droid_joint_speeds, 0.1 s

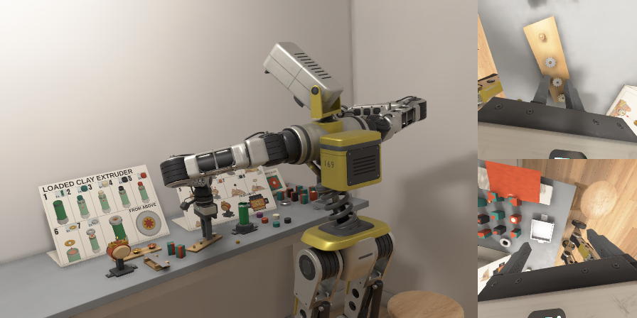R joints 128 79 -124 124 -83 89 -80, 340 -330 195, 0 0 -100, -84 -54 0, 110. L joints 70 75 -95 116 74 -72 -49, 349 327 29, 0 0 -100, 100 -7 0, 28. Torso joints 465. Base. Camera -1178 1025 645, 85 -48 -20, -50 -86 -8

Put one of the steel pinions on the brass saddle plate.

[0.00, 0.00, 0.00, 0.00, 0.00, 0.00, 0.00, 0.00, -0.01, 0.03, 0.00, 0.00, 0.02, 0.05, -0.03, 0.75, 0.000, 0.000, 0.000, 0.00]
